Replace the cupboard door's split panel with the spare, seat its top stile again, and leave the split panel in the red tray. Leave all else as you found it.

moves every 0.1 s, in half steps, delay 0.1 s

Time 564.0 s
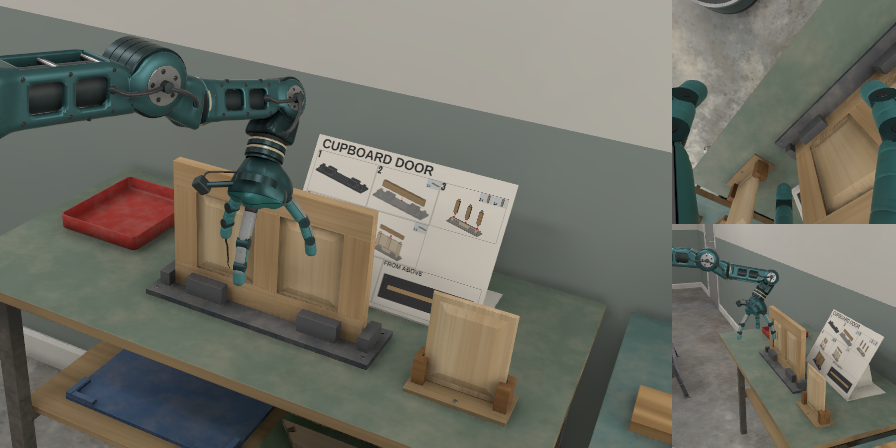C528 R476666543500600500528500596148t500416653i573542653m427542653e438587514

hold
B505500494
B517500479
B532499461
R506504505 B542498449
B542498449
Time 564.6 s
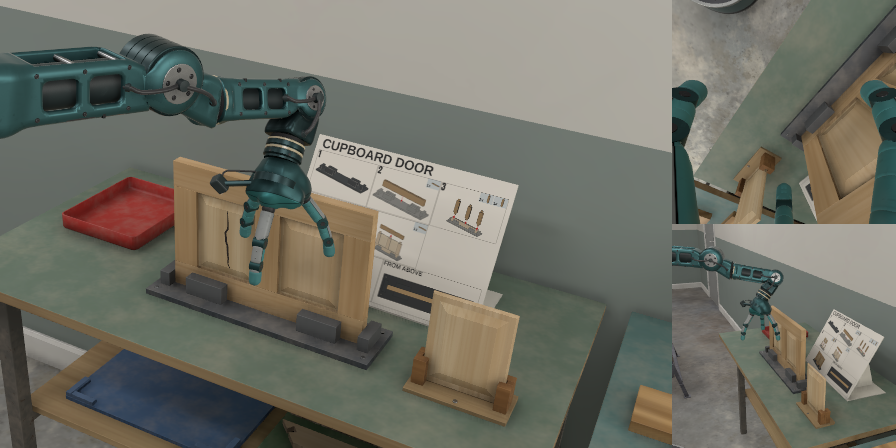C528 R486665542501600501535499594148t500416653i573542653m427542653e445587516

B533499461
B517500480
hold
R488490489
hold
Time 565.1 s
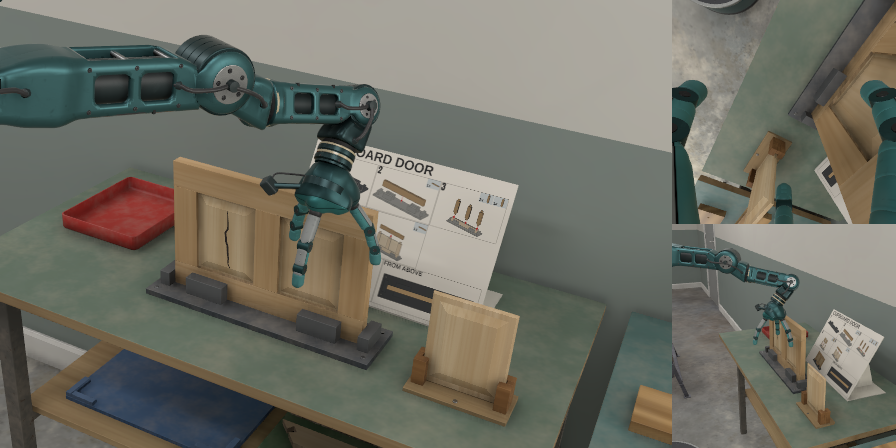C528 R501666543500600500544500590148t500416653i573542653m427542653e459587521

hold
hold
hold
hold
hold
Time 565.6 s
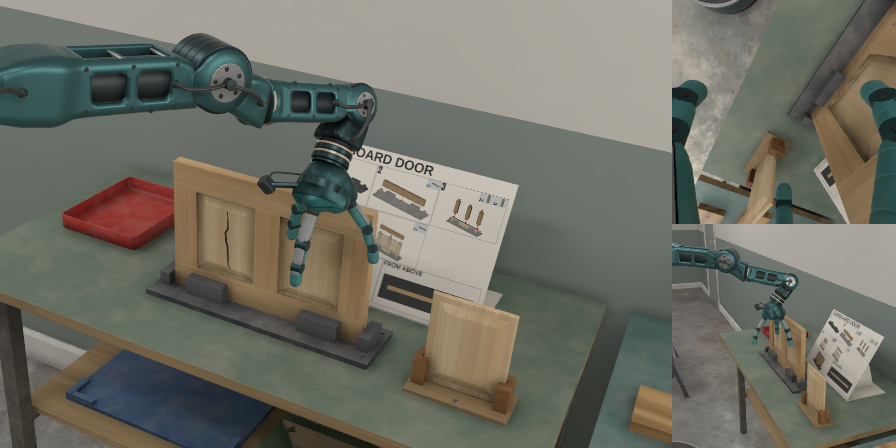C528 R500666544500600500544500590148t500416653i573542653m427542653e458587521

R497498497
hold
R503502503
R510502504501496499500
R523504504505488494500
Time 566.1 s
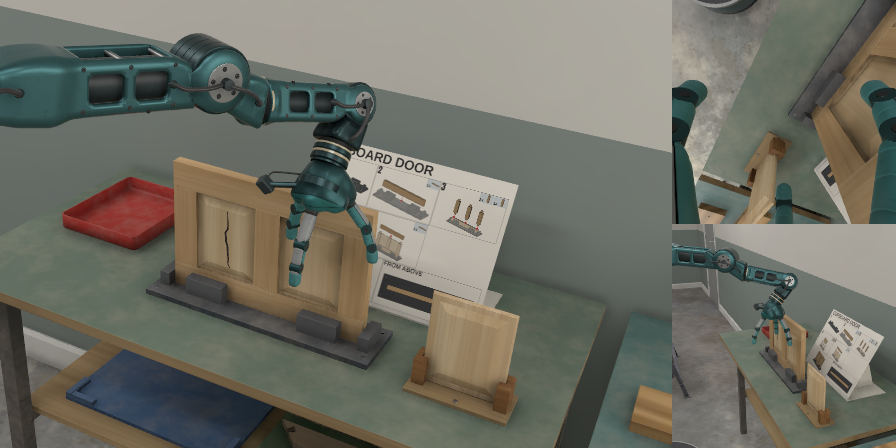C528 R500666543500600500544500590148t500416653i573542653m427542653e458587521

R539506508511478488500
R554506511513468485500e500534492
R564504512512462481500e498556487
R568504507509458478500e495560485
R568496502504456477500
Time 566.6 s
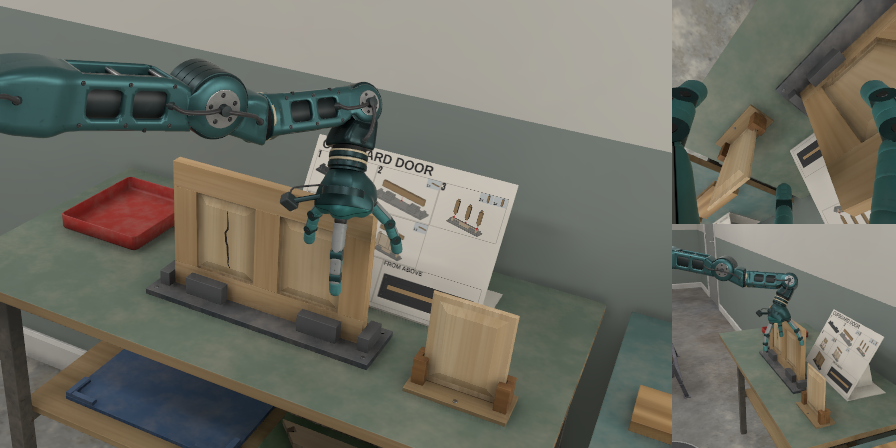C528 R513667546511599511519488597148t500416653i573542653m427542653e458595518

R559492494502456477500
R549486490497462479500
R536488487495470482500
R525490490496480486500
R512496495498490493500
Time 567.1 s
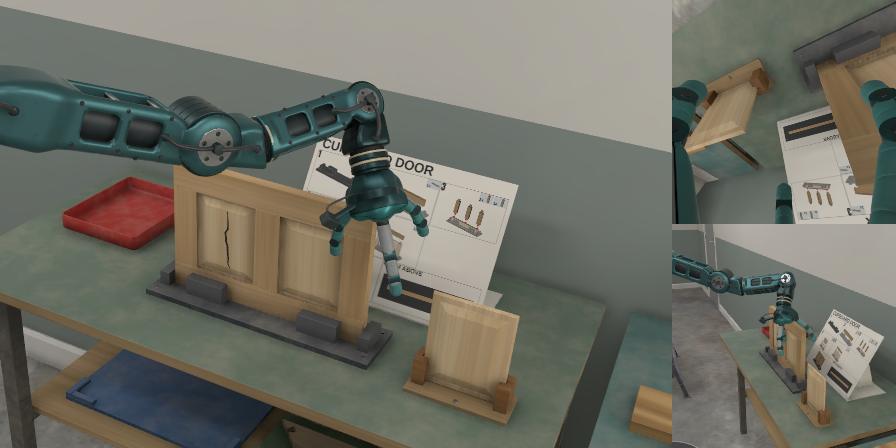C528 R526664543523596515483489598148t500416653i573542653m427542653e456607515

hold
hold
R500500500
hold
R498496506499496499500t500504500i496498500m504498500
R491490516496488502500t500505500
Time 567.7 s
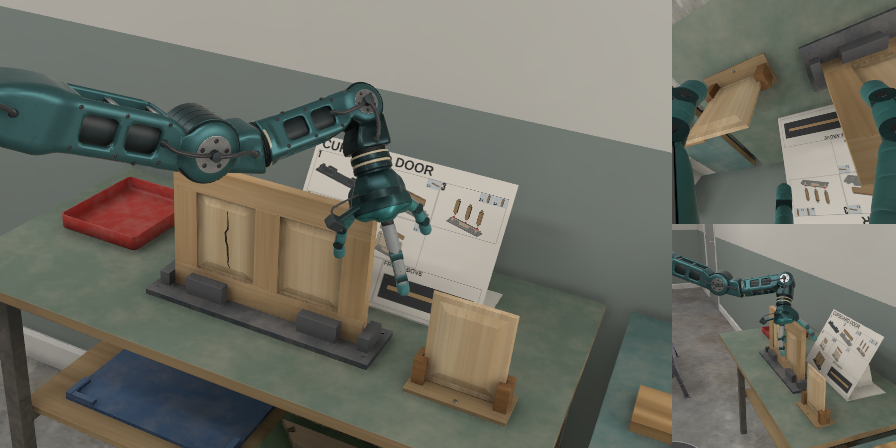C528 R528664543524596515480489597148t500416653i573542653m427542653e456609514

R479480532493476505500i496498500m504498500
R466468550492462506500t500503500
R455460562488450508500t500505501i493496502m507496502
R441460566485444508500t500499500i500500499m500500499
R433460566484440509500t500501501i497498501m503498501
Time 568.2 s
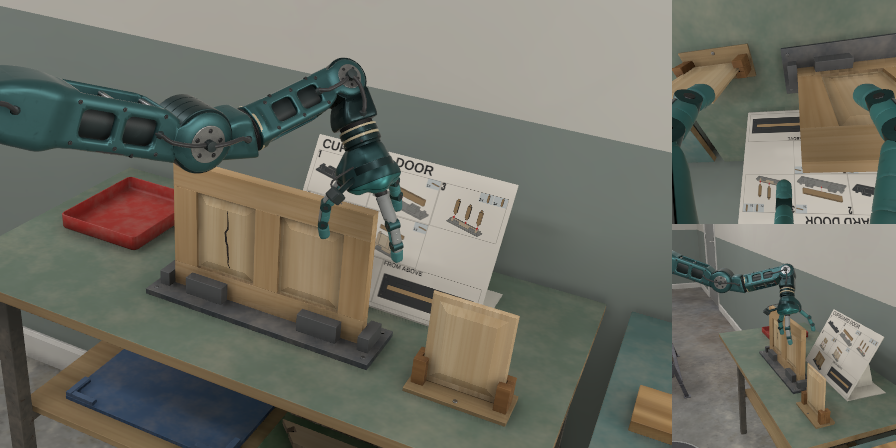C528 R519657554515598514451495587136t500423653i566538654m434538654e453608519

R424468561484440509500t500509502i488493502m512493502
R423468557485438508500t500501500i499499500m501499500
R418472556488438508500t500498499i503502499m497502499
R417474554489438506500
R415478556492436503500
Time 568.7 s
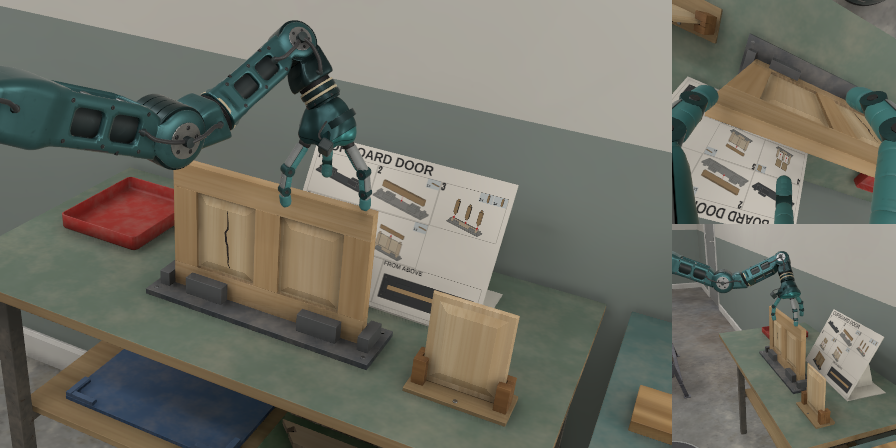C528 R499648570503600505412500548133t500424653i564537654m436537654e443611527

R418482556493438502500i502501499m498501499
R425488551496442502500
R436498542496452502500
R454512531499464501500
R473522519499478501500
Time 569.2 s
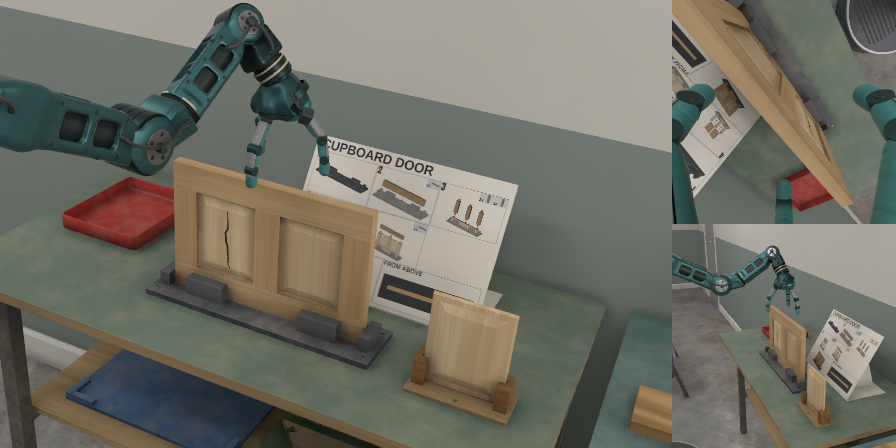C528 R480645583500600500400500500138t500422653i567539652m433539652e431617532

R489524506
R499518501
hold
hold
hold
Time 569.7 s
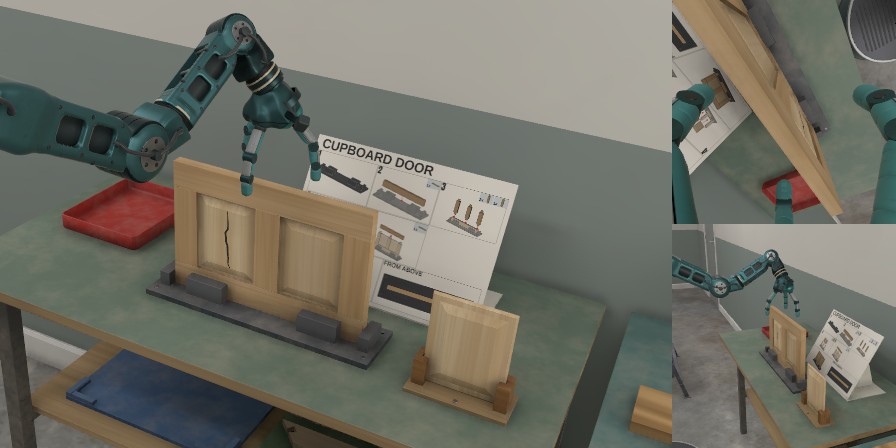C528 R477650584500600499400500493138t500422653i567539652m433539652e429620532

R497518497t500505500i496498500m504498500
R496536496t500509501i490494502m510494502
R496546499500498500500t500502500i498499500m502499500
R499544501t500503500i494496501m506496501
R500536500t500513501i482490501m518490501
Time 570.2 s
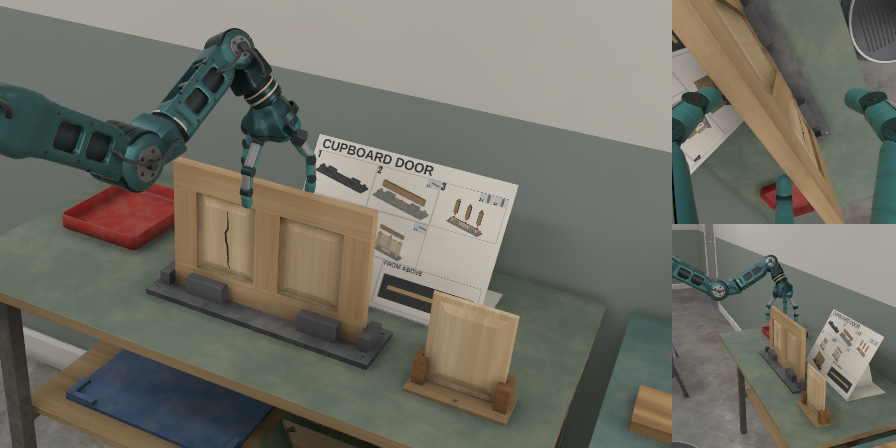C528 R477657584500600500400500493126t500428653i561535653m439535653e428623530

R499526499t500500499i501500500m499500500
Rt500497499i506503499m494503499
R500504500m488507498
Rm494503498
Rm498501499
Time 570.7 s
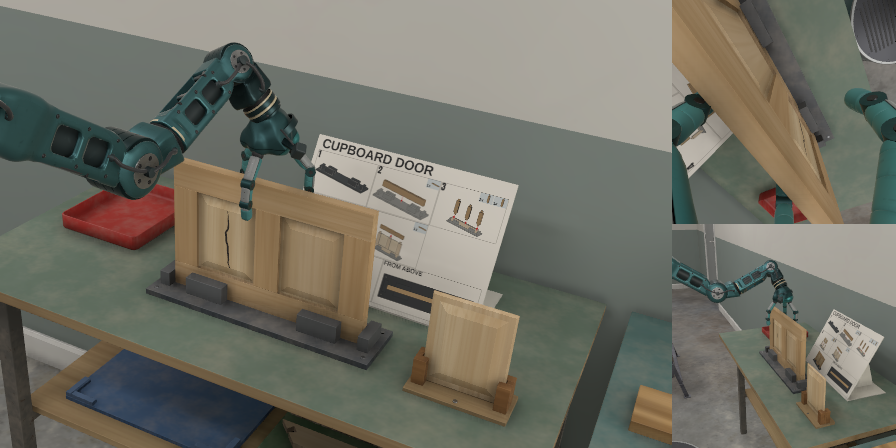C528 R477661584500600500400500492126t500428653i561535653m438536653e427625529

hold
Rt500501500i499500500m501499500
Rt500513501i484491502m511494501
Rt500512501i481489502
Rt500511500i482490502m510494500
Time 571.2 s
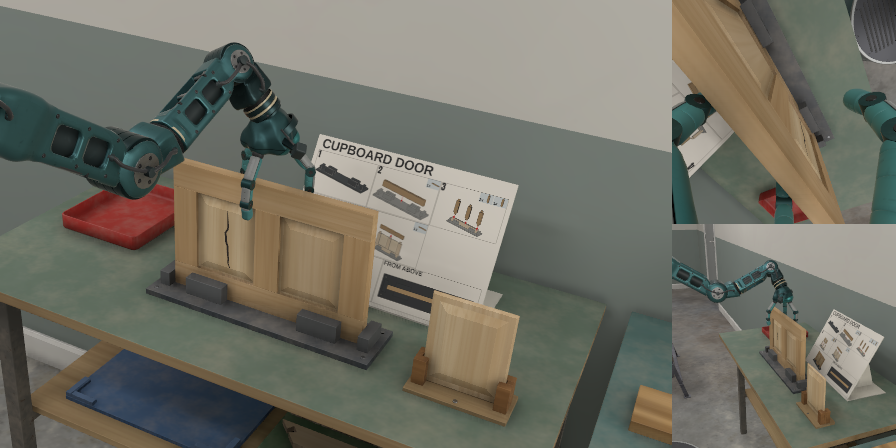C528 R477661584500600500400500492114t500435653i555532654m442533653e427625529

Rt500506499i482490500m509495499
Ri484491499m506497499
Rt500501500i484491499m505497499
Rt500499500i486492498m502499500
Ri487492498m499500500
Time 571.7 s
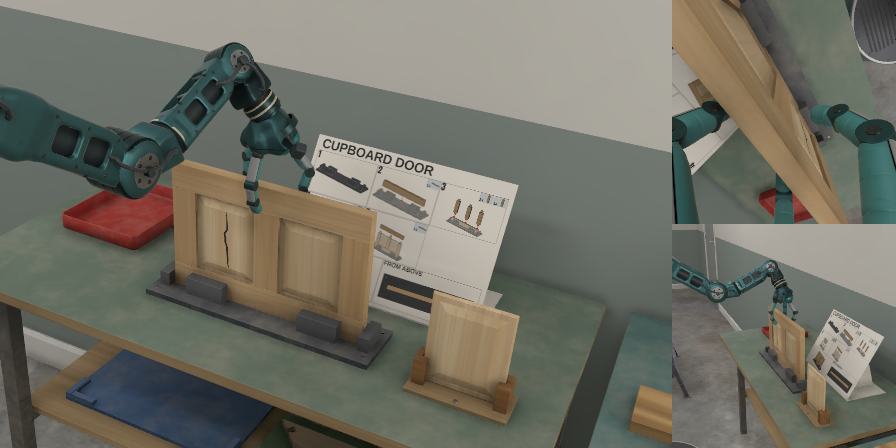C528 R477661584500600500400500493082t500443653i530517654m452528652e427625529

Ri487492498m497502501
Ri488493497m495503501
Ri488493497m494503502
Ri487493496m495503501
Ri488493496m501500500
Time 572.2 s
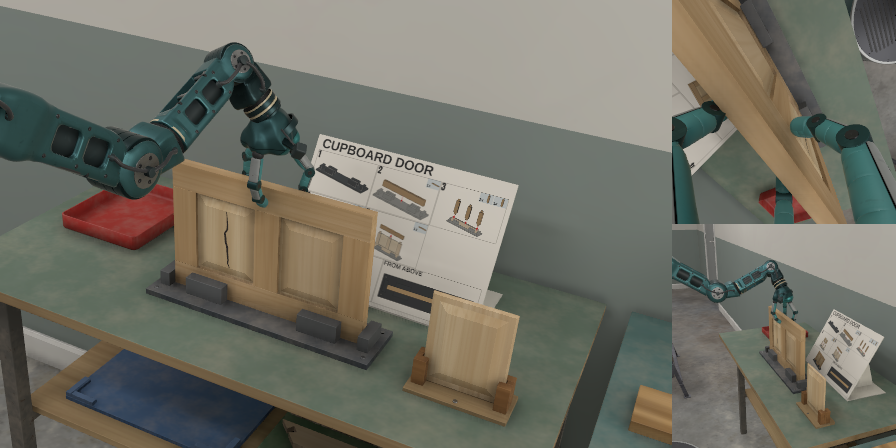C528 R477661584500600500400500493072t500442653i512507651m447531653e427625529

Ri489494495m504498499
Rt500501500i492495496
Ri488493492m506497498
Rt500502499i486492491m507496498
Rt500503500i486492490m508495499
Ri485491488m510494499
R501494499t500505500m512493500
R501488499
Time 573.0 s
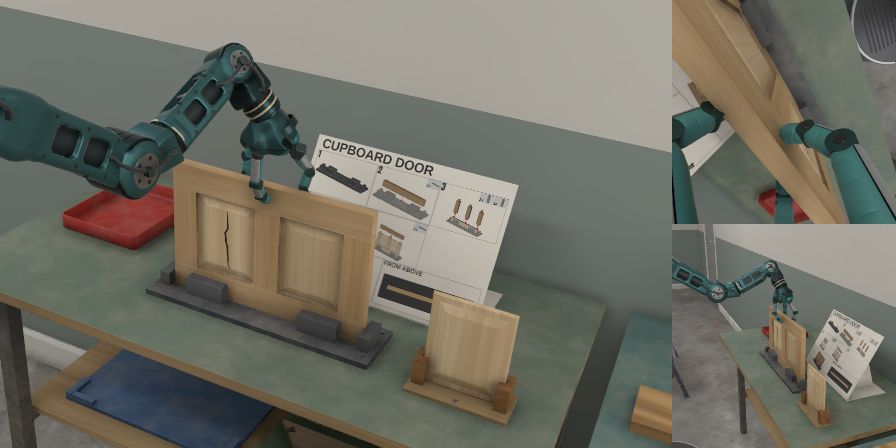C528 R477662584500600499400500493065t500441652i504502648m448530651e427625529

R500478500503500500500
R500472500
R500464500
R500460500
R499460499
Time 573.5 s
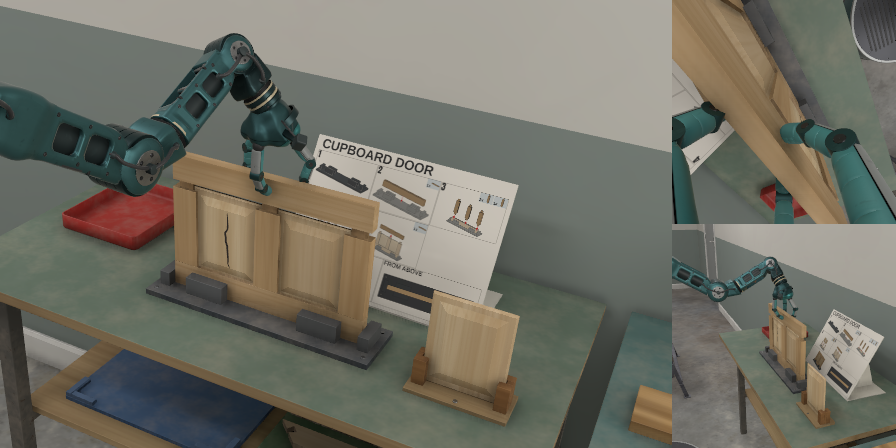C528 R477656584500600501400500493064t500442652i504502648m450529652e428624530

R499466499
hold
hold
hold
R500498500
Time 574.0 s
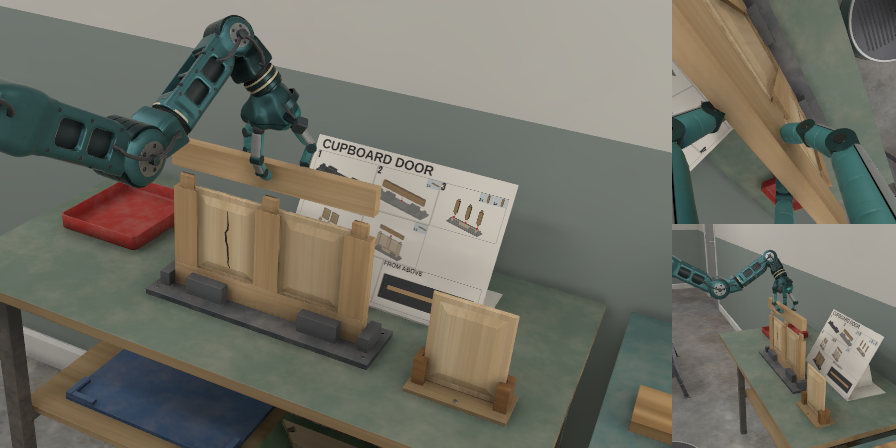C528 R477650584500600500400500493063t500442652i504502648m451529652e428621531

R497498495
R490496481501502501500
R482508460500502503500
R474536442499502501500
R469570435497502500500
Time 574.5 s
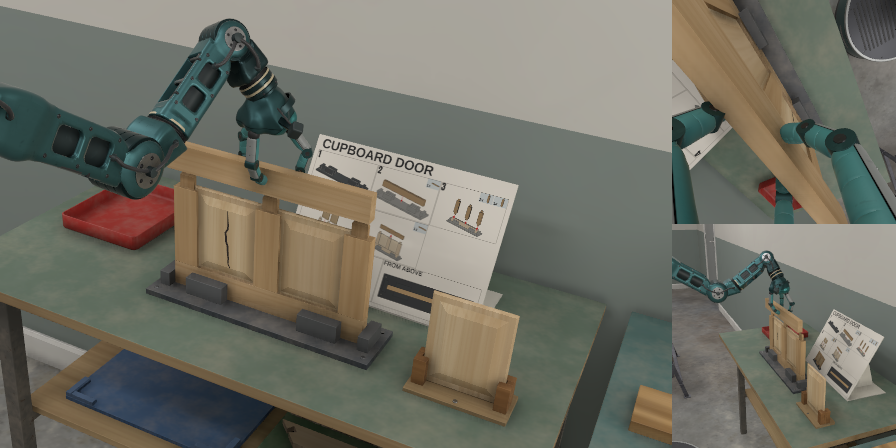C528 R474652579499600501400499493063t500442652i504502648m451529652e428625529

R474600445499502499500
R482618460
R484626470
R487628475
R487628478
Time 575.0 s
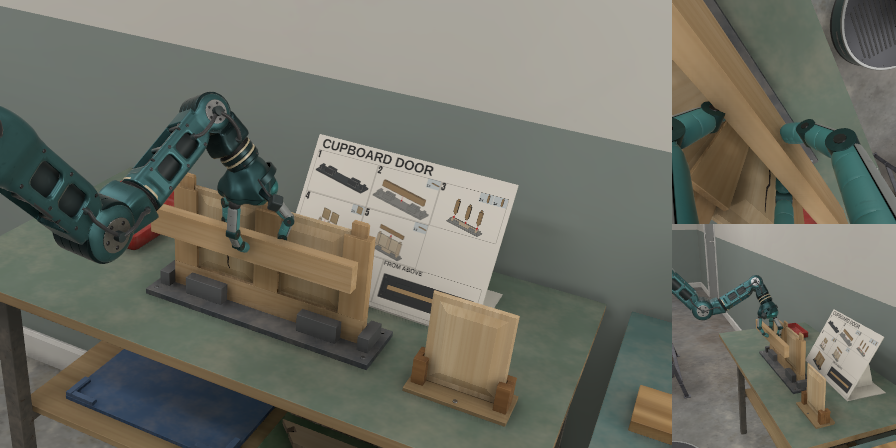C528 R469680567499600500400499494063t500442652i504502648m451528652e419643514

R489622479500498500500
R491608484501498501500
R494588489
R497566495
R500546497
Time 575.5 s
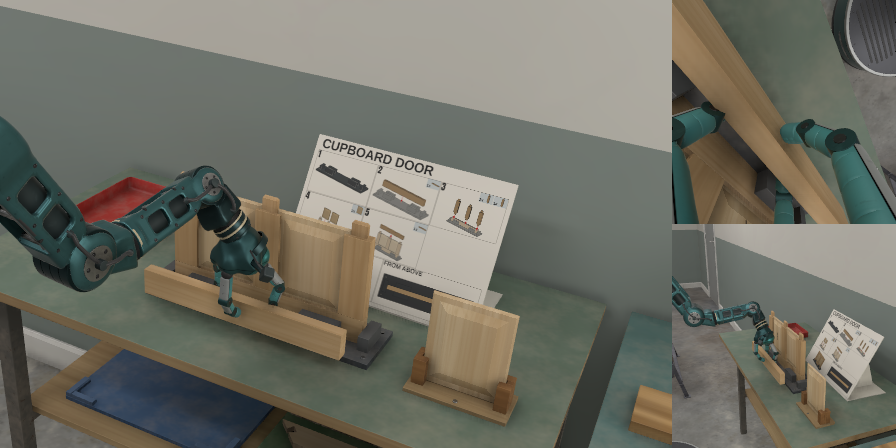C528 R466709563498600500400498494063t500442652i504502648m451528652e414650506

R499532499
R499524499
R500518500
R500510500
R500504500
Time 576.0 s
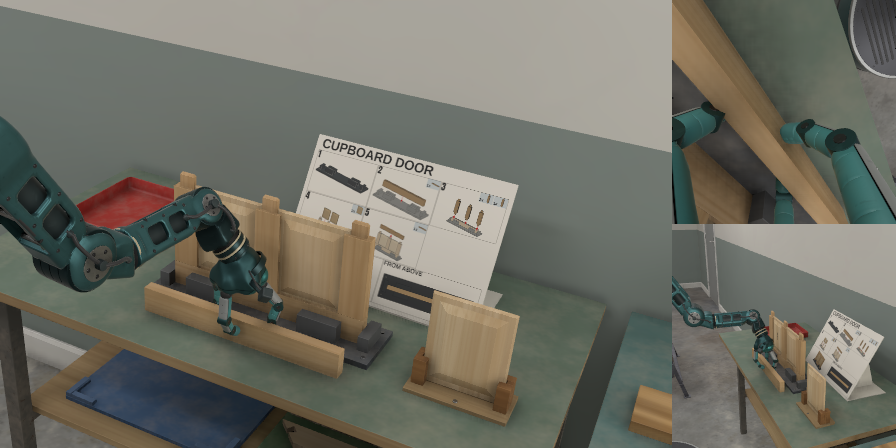C528 R466717562499600500400499494063t500442652i504502648m451528652e414650506

hold
hold
Rt500487500i509505501m490506500
Rt500484499i508504500m486508499
Rt500481497m482510497
R500502500t500488499i510506501m488507498
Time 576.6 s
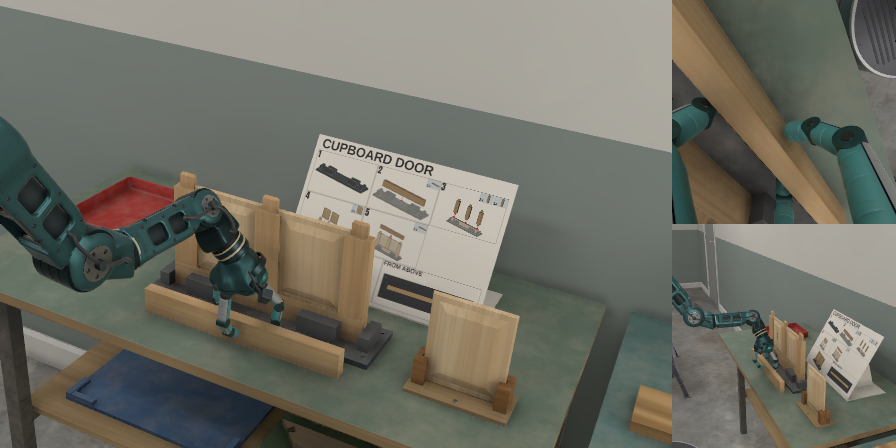C528 R466717562499600500400499494082t500430652i510506648m442534652e414650506

Rt500495501i511506503m495503500
Ri509505504m499501502
Rt500498501m500500502
Ri501501502
hold
hold
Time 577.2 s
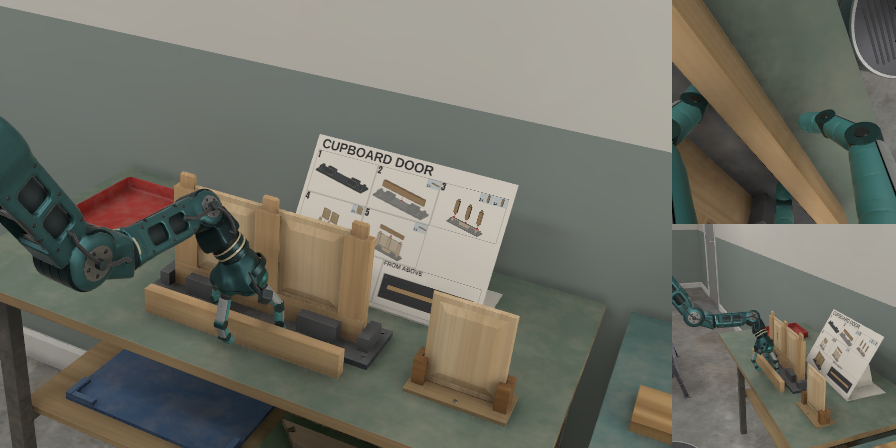C528 R466717562499600500400499494105t500420652i521512652m433539652e414650506

R500488500t500501501
R500472500
R500450500
R499432501
R492408509
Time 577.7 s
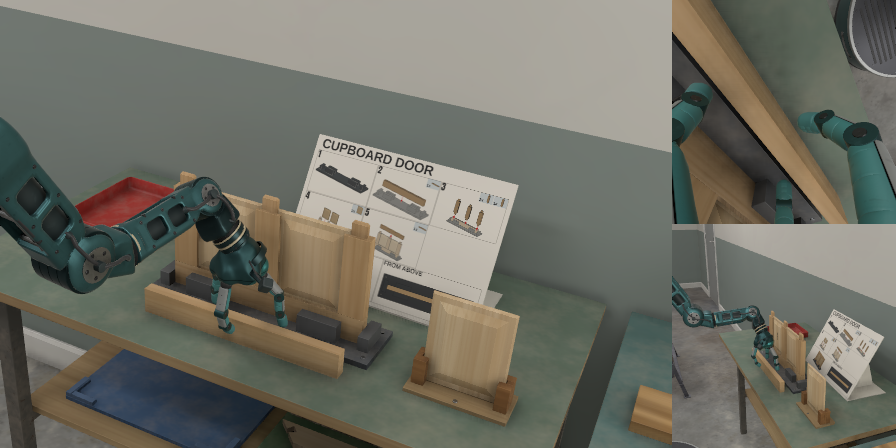C528 R466710562499600500400499494104t500420653i520512653m433538652e414650505

R486388519499500499500
R478376528
R472374531499502499500
R472376534
R472378537
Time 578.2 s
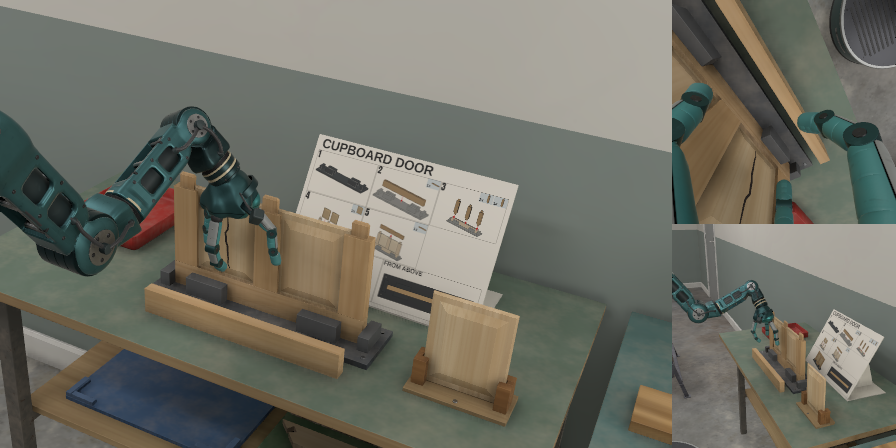C528 R461680568501600500400501495104t500420653i520512653m433538652e414647511

R474382547
R481396558
R492422576
R500452591
R505482582500498500500
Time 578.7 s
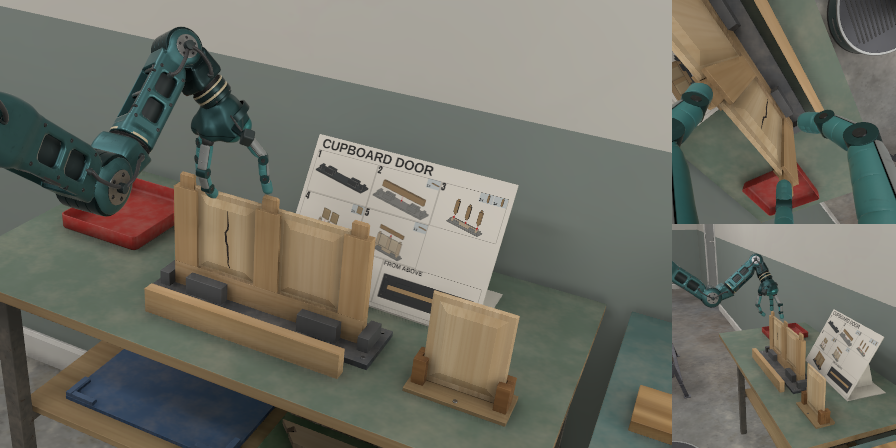C528 R457655583500600500400500495104t500420653i520512653m433538652e417632528

R506504562
R505516534
R502518513
R500514500
hold
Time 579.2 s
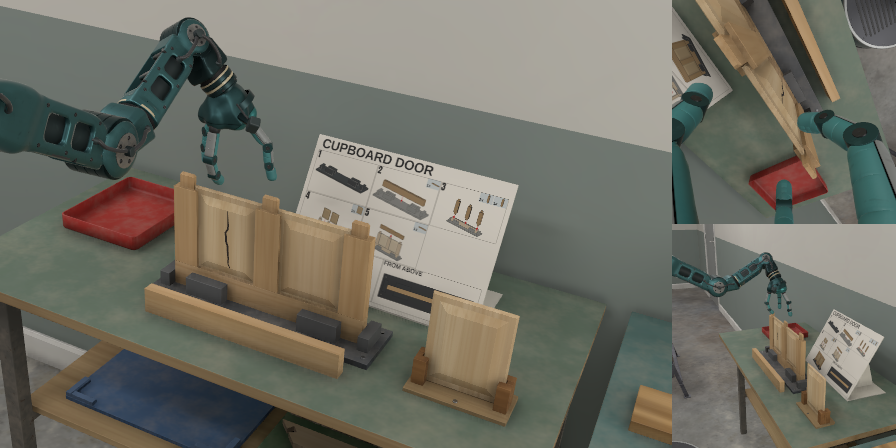C528 R458656595500600499400500494104t500420653i520512653m433538652e417622536

hold
hold
R501520501
R500542503
R499564501
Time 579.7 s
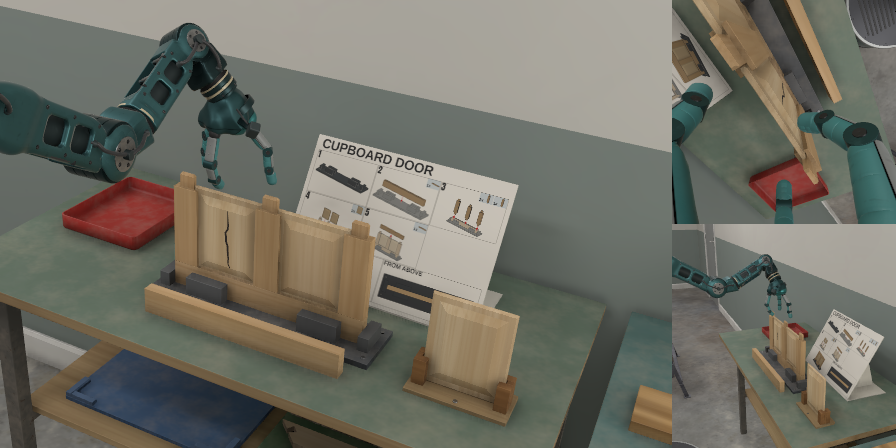C528 R458659595500600500400500494104t500420653i520512653m433538652e417623536

R499570501
R500568500
R501554501
R500540500
R501528499
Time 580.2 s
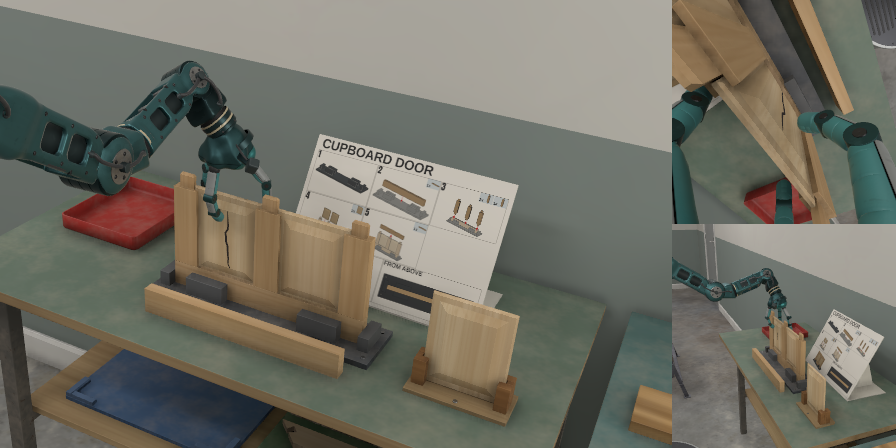C528 R458675595500600500400500494104t500420653i520512653m433538652e416627533

R500514500
hold
hold
hold
Rt500517502i490494499m512493502
Rt500525503i488493496m519489503
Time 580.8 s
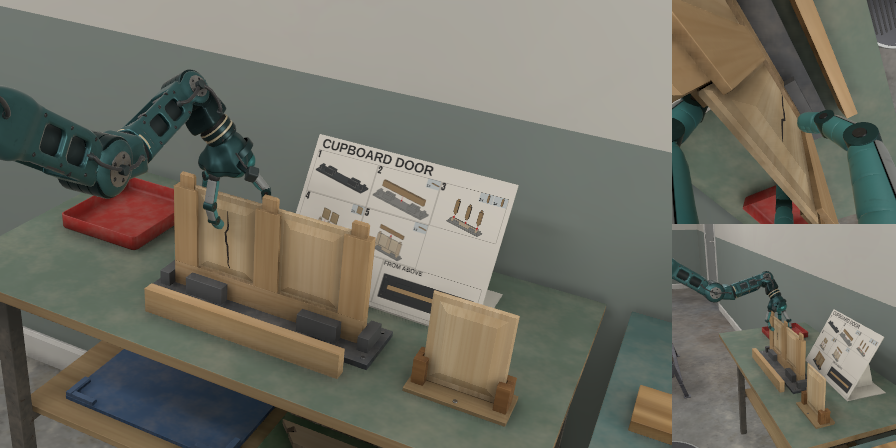C528 R458678595500600500400500494103t500421653i520512653m433538652e416627533

Rt500524502i487493496m519489503
Rt500519499i487492494m517490500
Rt500514497i489494495m512493499
Rt500510497m509495498
Rt500509497i490494495m508495497
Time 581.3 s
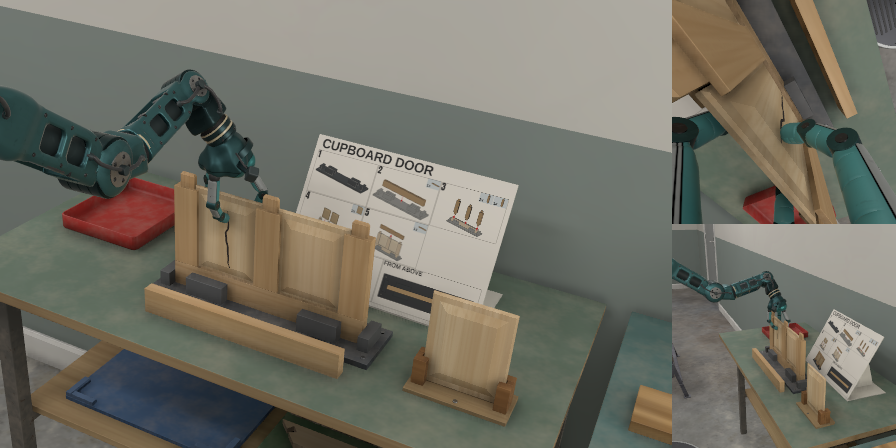C528 R458678595500600500400500494051t500453654i505503648m458524654e416627533

Rt500511496i488493493m509495497
Rt500513496m511494497
Rt500513497i486492491m513493497
Rt500513498i485491489m514492497
Rt500511499m514492497
R500500500
R500494500
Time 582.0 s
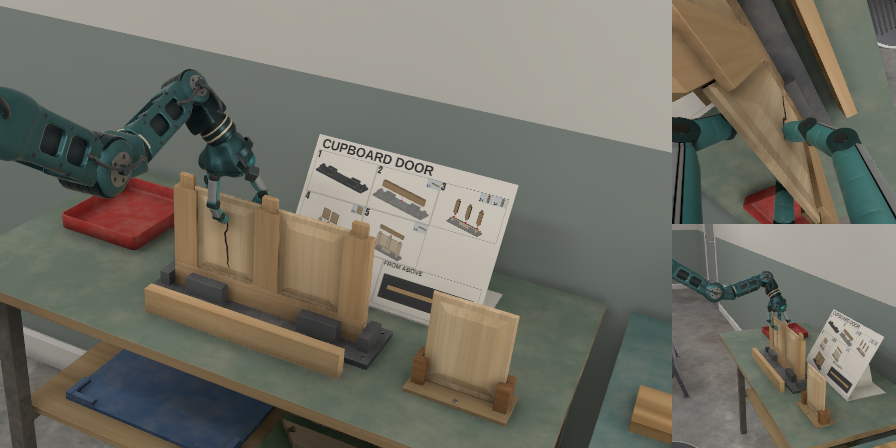C528 R458678595500600500400500494041t500461652i506504650m465520652e416627533

R500488500
R500474500
R499462499
R500446500
R500432500
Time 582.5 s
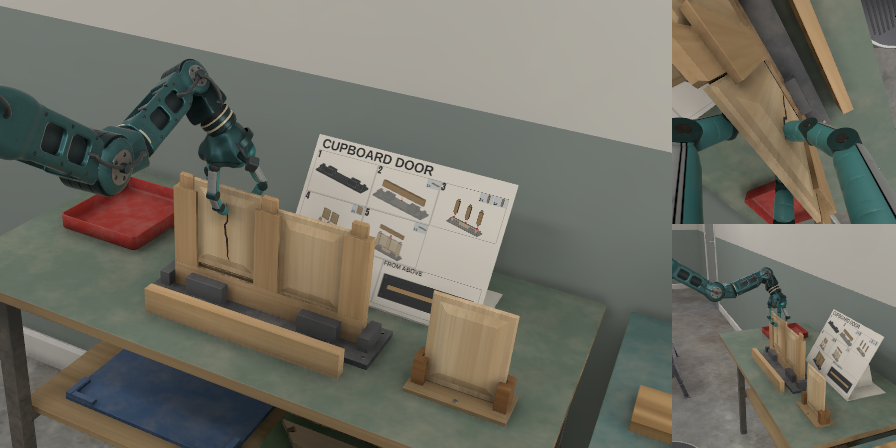C528 R458672595500600500400500494040t500461652i507504650m466519652e416627533

R501412499
R501392499
R500378500
R499376499
R499382499
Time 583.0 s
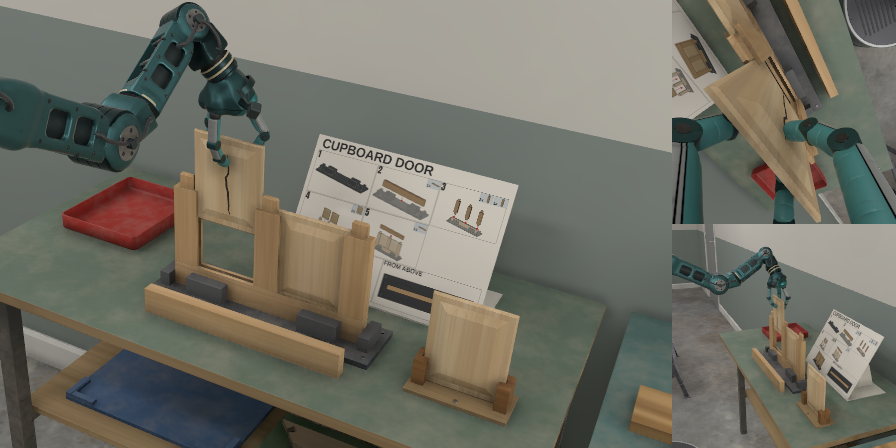C528 R458646595500600500400500494040t500462652i507504650m467519652e418619538

R499396501500500500500
R492420509504502498500
R479446521511504494500
R453476541519508488500
R431498559527510481500
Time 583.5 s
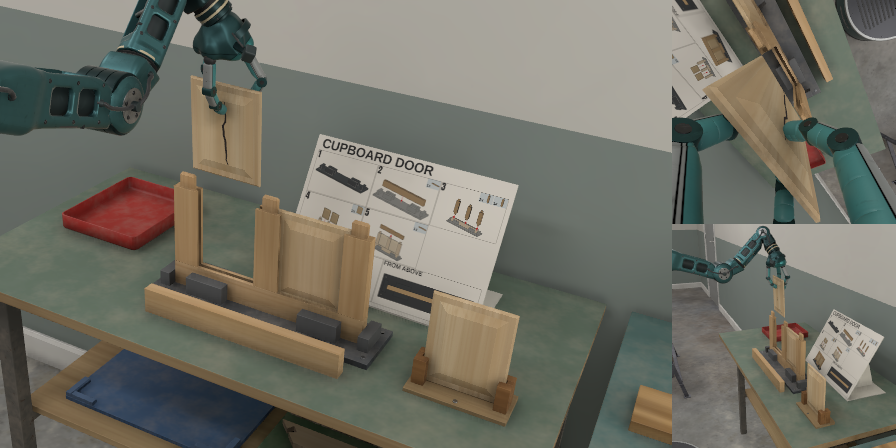C528 R455625598504600506400504496040t500462652i507504650m467519652e418607544

R415522572534510477500
R408534576537510474500
R407540575538510475500
R406540572540508474500
R406542569541506475500
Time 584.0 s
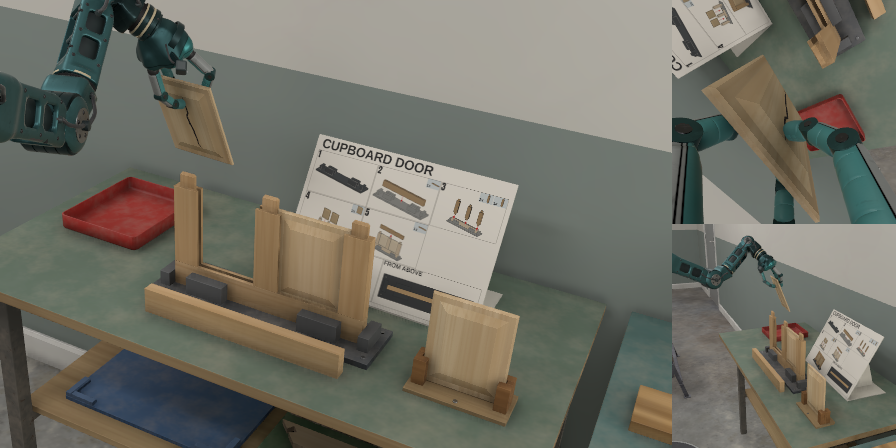C528 R433632618526590534403524510040t500462652i507504650m467519652e399617544

R405540565541504475500
R413534559538502478500
R426528547534498482500
R449518533523498489500
R470512519515498492500
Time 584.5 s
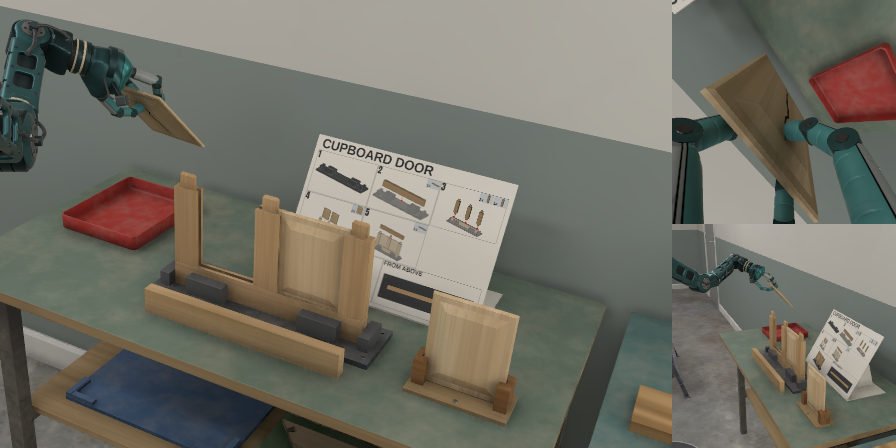C528 R412640634542568560410537521039t500462652i507504650m467519652e382624540

R486502509508500497500
hold
hold
hold
B501500501
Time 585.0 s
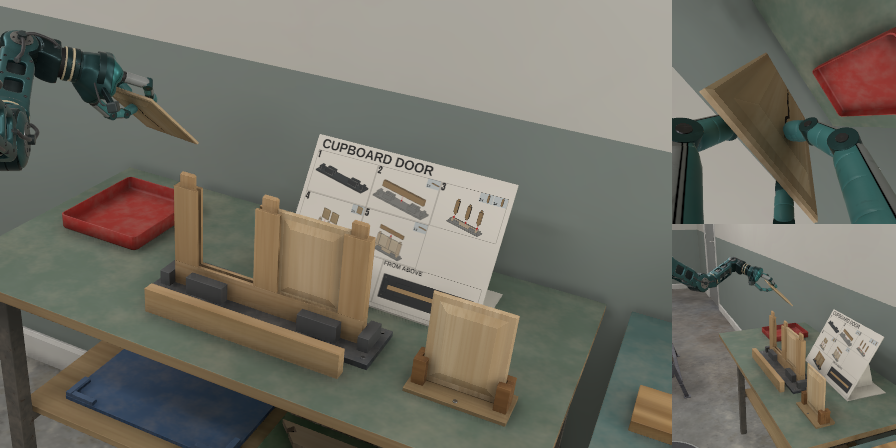C528 R409641636544564563411538523039t500462652i507504650m467519652e379623539

B509500505
B523500512
B538501518
R503508511500500500500 B550501522
B557501525
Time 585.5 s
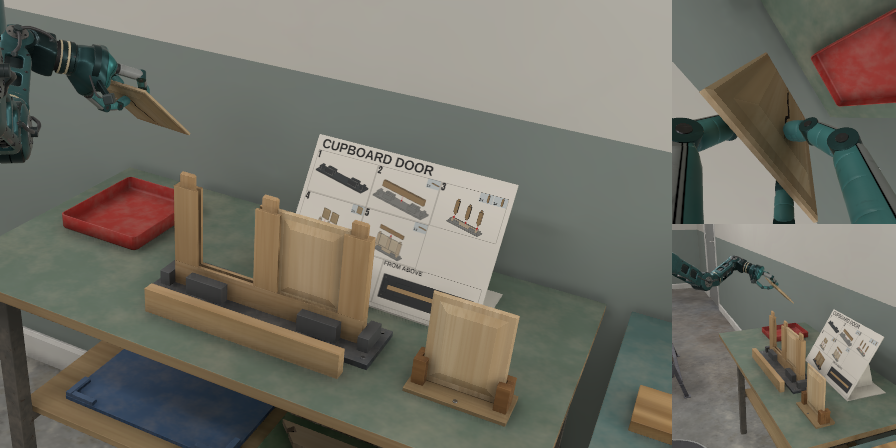C528 R404640646540564565409538518039t500462652i507504650m467519652e379624547

B558501526
R499498499 B551500526
B540500521
B526500514
R498492490
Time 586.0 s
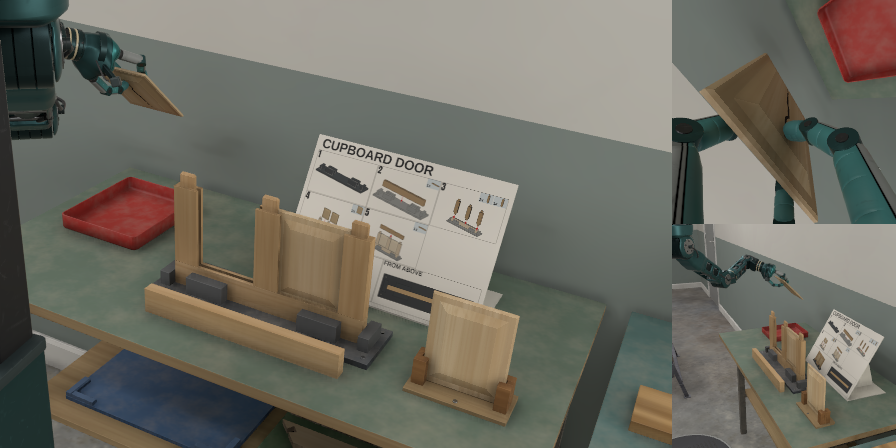C528 R397642673534565568408538510039t500462652i507504650m467519652e380624571

hold
hold
hold
hold
hold
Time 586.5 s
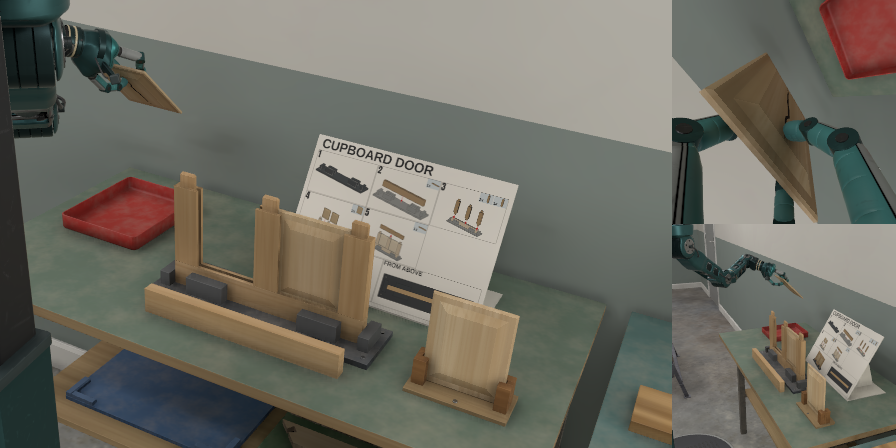C528 R397641672534564569408538510039t500462652i507504650m467519652e381624573

hold
hold
hold
hold
hold
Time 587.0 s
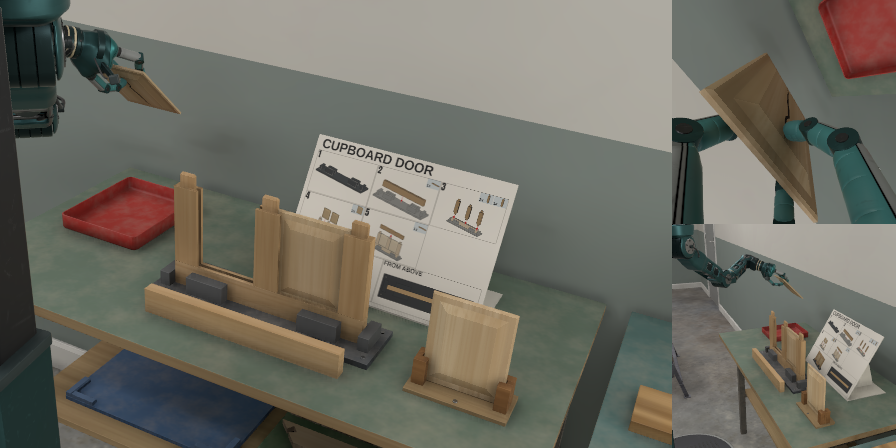C528 R396641673534564569408538510039t500462652i507504650m467519652e380624573

R500504500
R500514500e500514500
R501526499e500528500
R501538499e500540500
R500546500e500544500
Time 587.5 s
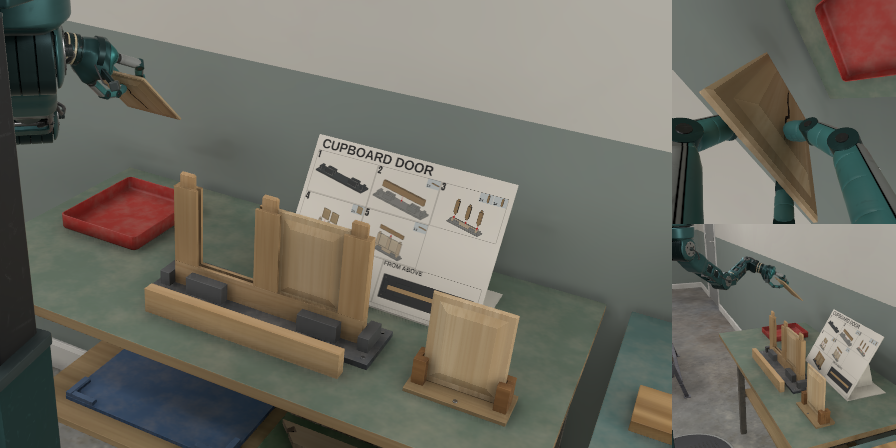C528 R396646673534564569408538510039t500462652i507504650m467519652e380626573

R500552500e500546500
R499546499e500544500
R500542497e500542500
R500536497e500540500
R500534500e500538500
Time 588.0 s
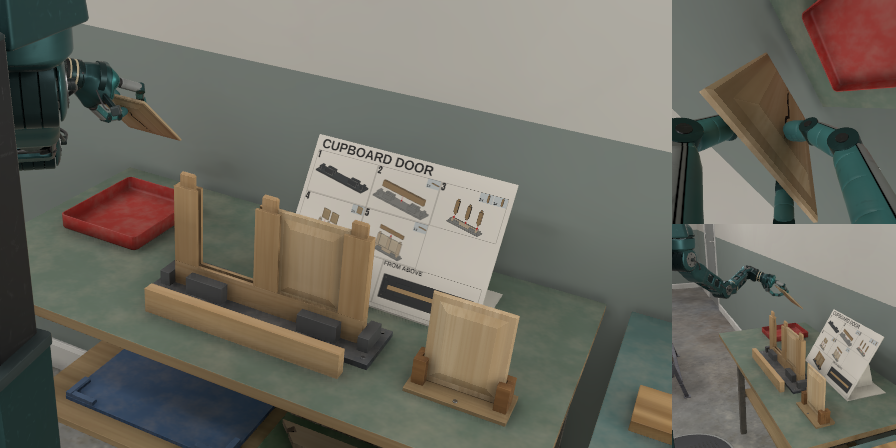C528 R396658673534564569408538510039t500462652i507504650m467519652e380638573

R500538500e500540500
R500542500e500542500
R501542499e500542500
R500536500e500540500
R500536497e500542500
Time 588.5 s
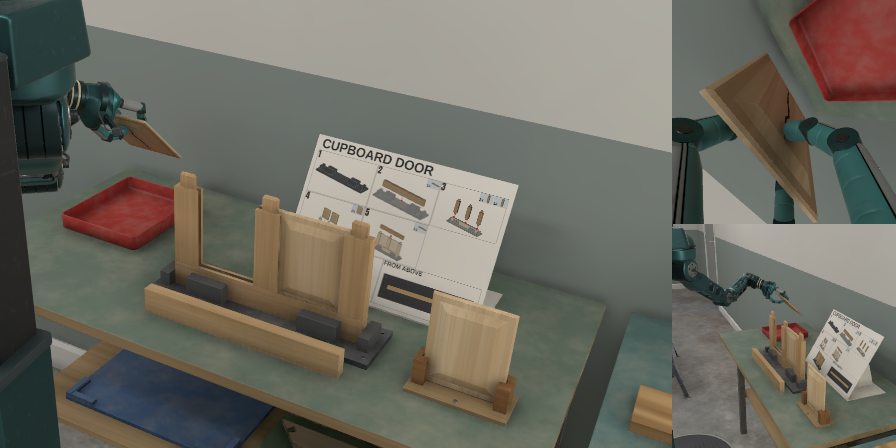C528 R396669673534564569408538510039t500462652i507504650m467519652e380648573

R499538499e500542500
R499540499e500542500
R500538500e500542500
R501534499e500542500
R501524499e499536501
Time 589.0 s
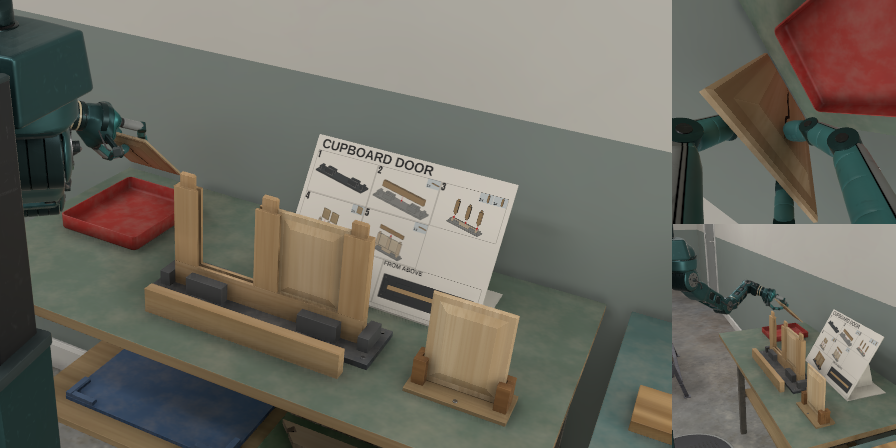C528 R396679673534564569408538510039t500462652i507504650m467519652e380659573

hold
hold
hold
hold
hold
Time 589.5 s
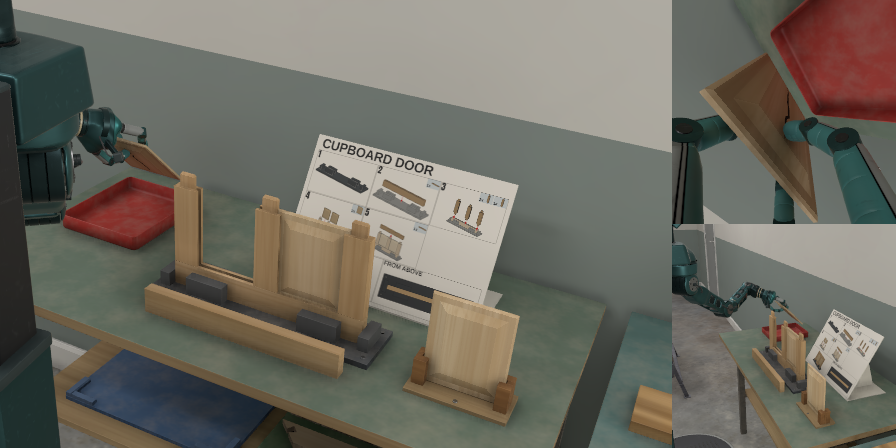C528 R396681673534564569408538510039t500462652i507504650m467519652e380663573

R499520499
R497542497
R497560497
R499564499
R499560499
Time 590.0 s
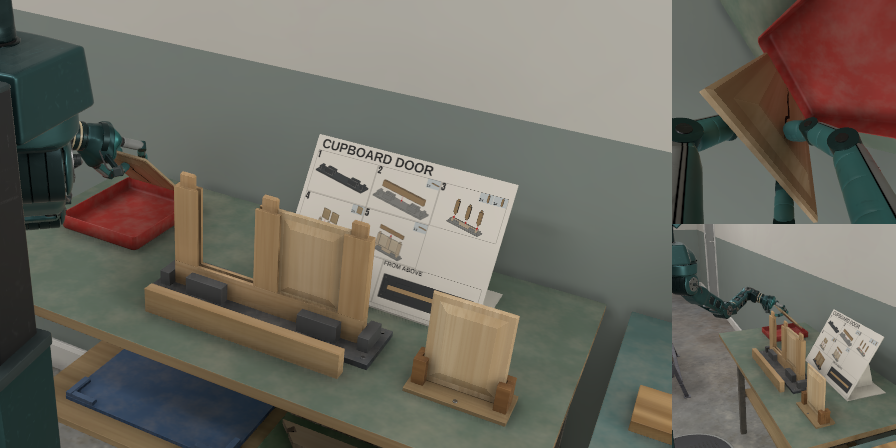C528 R396690673534564569408538510039t500462652i507504650m467519652e380665572

R499548499
R499534499
R500522500
R500510500
hold
